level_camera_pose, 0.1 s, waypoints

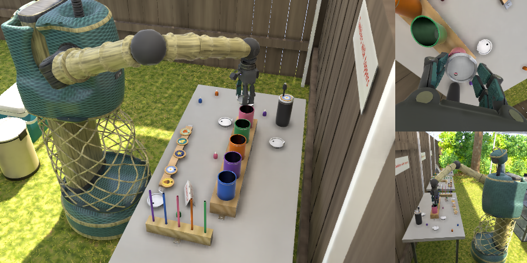R 203 935 1399, 0 100 -1, -26 1 96, 65. Base. Camera 1147, 0 63 78, 100 1 0
R551734600500600499474501596065 B500500500

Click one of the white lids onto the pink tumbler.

R551734599500600500479500598056
